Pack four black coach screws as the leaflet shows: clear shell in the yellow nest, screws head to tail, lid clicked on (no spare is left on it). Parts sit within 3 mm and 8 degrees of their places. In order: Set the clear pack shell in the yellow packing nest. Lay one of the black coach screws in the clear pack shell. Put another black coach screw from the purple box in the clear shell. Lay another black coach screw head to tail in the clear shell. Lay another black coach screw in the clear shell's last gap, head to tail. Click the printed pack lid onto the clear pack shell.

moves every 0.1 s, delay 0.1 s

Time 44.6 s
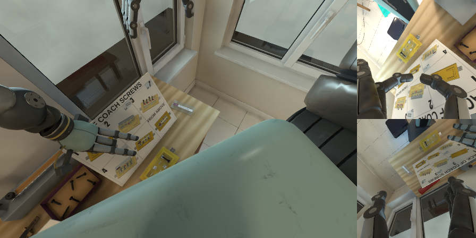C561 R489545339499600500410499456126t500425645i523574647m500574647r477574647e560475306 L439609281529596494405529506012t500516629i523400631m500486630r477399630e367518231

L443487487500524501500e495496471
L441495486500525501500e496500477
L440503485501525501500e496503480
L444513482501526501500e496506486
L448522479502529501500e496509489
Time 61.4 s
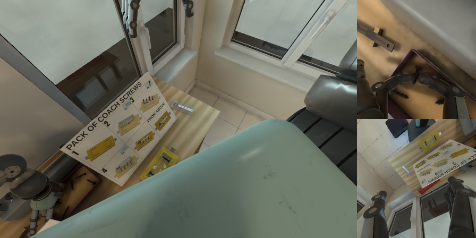C561 R489544339499600500410499456126t500425645i523574647m500574647r477574647e560475306 L373676246476594478499523597003t500511629i523398629m500490631r477397629e360558218

Lt500501500m500501499
Lt500499499i500502502m500503498r500503502
Li500504503r500506505
L502499499t500498499i500505504m500503499r500506505
L502497499i500506505
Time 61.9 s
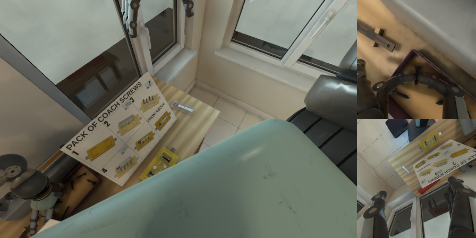C561 R489544339499600500410499456126t500425645i523574647m500574647r477574647e560475306 L373676245476594477499523597002t500511629i523401632m500492630r477402632e360558219

L501494499r500505504
L501487500i500504503r500506504
L501481500i500505504r500506504
L501478499
L501479499
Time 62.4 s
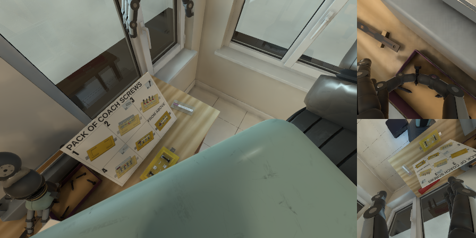C561 R489544339500600500410500456126t500425645i523574647m500574647r477574647e560475306 L373669245476594477499523597001t500511629i523407637m500492631r477409637e359555215

L501486500
L501495500
hold
hold
L504487502
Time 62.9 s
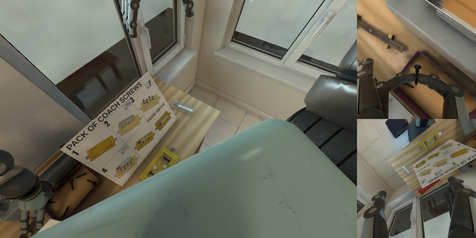C561 R489544339500600500410499456126t500425645i523574647m500574647r477574647e560475306 L373665245476594477499523597001t500511629i523409638m500492631r477409638e359554214

L508472505499500500500
Re498499501 L512461509e500480509
L516453513499500499500e502464518
L518448515498501498500e505452523
L519446515498502498500e510449523
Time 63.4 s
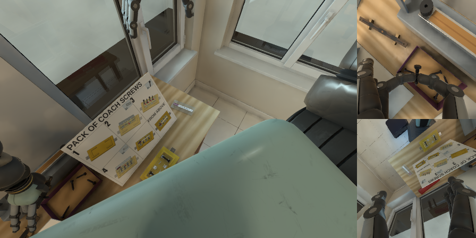C561 R490545339500600500410500456126t500425645i523574647m500574647r477574647e561475306 L380644252477594476500524597001t500511629i523409638m500492631r477409638e360539220

L521445516498503498500e513450520
L524444517499504498500e516451518
L527448518499505498500e521447518
L529450519499505497500e529442518
L536456521500506497500e530451519
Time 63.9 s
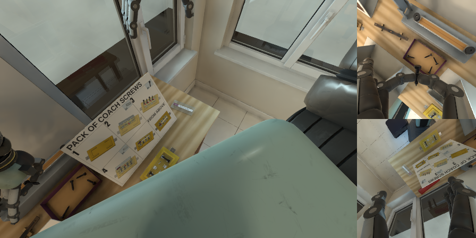C561 R489545339500600500410500456126t500425645i523574647m500574647r477574647e561475306 L393616261479595477509525596001t500511629i523409638m500492631r477409638e370510228

L544466523500507497500e526467524
L550484522500507496500e524482534
L553502520501507496500e523493542
L554518517502507497500e524503550
L552529513502507497500e525512553
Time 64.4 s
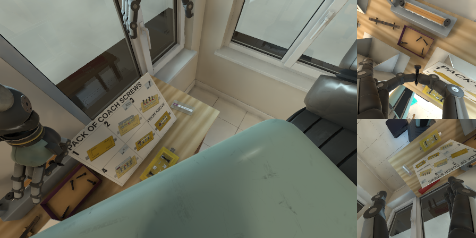C561 R489545339500600500410500456126t500425645i523574647m500574647r477574647e560475306 L419610273480596482523523595001t500511629i523409638m500492631r477409638e384501248

L551536511502507497500e525524556
L550537510503506498500e527531555
L549538509504506498500e533532552
L549539509504506498500e539531548
L548538508504506499500
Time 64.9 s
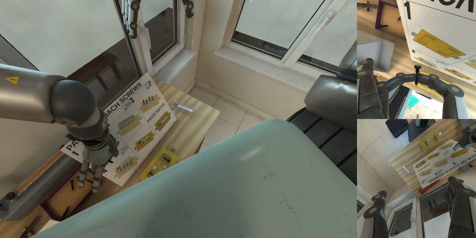C561 R489545339499600500410499456126t500425645i523574647m500574647r477574647e560475305 L445631279481598488534518592001t500511629i523409638m500492631r477409638e402515277

L548539507504506499500
L547540507504506499500
L545541506504507499500
L544542506505508499500e544542521
L542544505505509499500e540550515
